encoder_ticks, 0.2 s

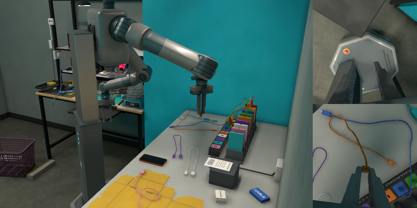R joints 61 49 -89 110 63 -80 -20, 511 -276 957, 0 -5 -100, 100 -9 0, 16. L joints 40 -11 143 112 152 81 124, 85 328 736, -4 -23 -97, 99 -16 0, 40. Torso joints 938. Base. Camera -392 -1644 1605, 38 86 -35, 91 -41 0
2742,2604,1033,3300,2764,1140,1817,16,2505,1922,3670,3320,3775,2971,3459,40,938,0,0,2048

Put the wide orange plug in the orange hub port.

2659,2740,1109,3322,2806,1337,1892,0,2505,1922,3670,3320,3774,2970,3459,40,938,0,0,2048
